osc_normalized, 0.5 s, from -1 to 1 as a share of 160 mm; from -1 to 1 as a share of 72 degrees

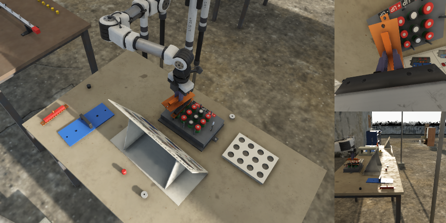R 653 309 950, 0 -1 -100, 42 91 -1, 15. Base. Camera 1342 541 1839, -54 -22 -81, -42 91 3

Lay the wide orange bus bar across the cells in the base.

[0.031, 0.416, -0.258, 0.000, 0.004, 0.118, 1.00, 0.000, 0.000, 0.000]
